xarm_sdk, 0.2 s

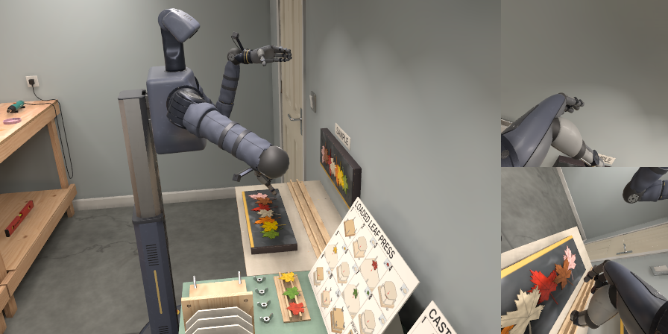R 369 -21 110, 47 7 -88, -12 99 1, 39, tips 15 9 125, 15 84 125, 6 43 74, -10 40 66, -21 39 59. L 464 225 578, 28 -94 -21, -93 -20 -32, 96, tips 15 12 123, 21 -106 124, 4 -106 125, -13 -107 122, -28 -104 102. Camera 45 -1626 857, 14 92 -37, 98 -17 -5
right.set_servo_cartesian([368.9, -21.2, 109.8, 179.3, 28.6, -173.4])
right.set_gripper_position(350)
right.move_thumb(14.5, 9.3, 124.7)
right.move_index(14.7, 84.1, 125.5)
right.move_middle(6.3, 43.4, 74.1)
right.move_ring(-9.6, 40.4, 65.5)
right.move_little(-21.0, 39.1, 59.3)
left.set_servo_cartesian([463.5, 225.0, 578.4, -123.5, -67.7, -132.0])
left.set_gripper_position(850)
left.move_thumb(15.0, 12.0, 123.1)
left.move_index(21.1, -105.6, 124.2)
left.move_middle(4.0, -106.2, 125.3)
left.move_ring(-12.6, -106.9, 121.5)
left.move_little(-28.1, -104.4, 102.2)

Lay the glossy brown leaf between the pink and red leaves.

right.set_servo_cartesian([380.4, -61.3, 127.3, 179.8, 35.8, -174.6])
right.move_index(14.7, 84.3, 125.5)
right.move_middle(6.3, 43.4, 74.2)
right.move_ring(-9.6, 40.4, 65.6)
right.move_little(-21.5, 39.2, 58.8)
left.set_servo_cartesian([463.1, 224.2, 578.6, -123.6, -67.7, -131.8])
